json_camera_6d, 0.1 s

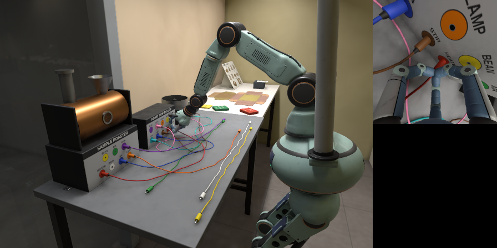R -76 33 1372, -55 62 57, 10 -62 78, 1, tips 0 -9 133, 7 3 130, -6 6 133. Base. Camera 534, -1 -94 -34
{"arm": {"position": [-0.076, 0.033, 1.372], "rotation": [-0.831, -0.483, -0.276, 0.104, -0.622, 0.776], "gripper": 0.001, "thumb": [0.000, -0.009, 0.133], "index": [0.007, 0.003, 0.130], "middle": [-0.006, 0.006, 0.133]}, "base": [0.000, 0.000, 0.000]}

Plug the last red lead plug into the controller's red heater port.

{"arm": {"position": [-0.075, 0.033, 1.372], "rotation": [-0.832, -0.482, -0.276, 0.104, -0.622, 0.776], "gripper": 0.019, "thumb": [0.000, -0.018, 0.133], "index": [0.015, 0.009, 0.132], "middle": [-0.016, 0.009, 0.132]}, "base": [0.000, 0.000, 0.000]}
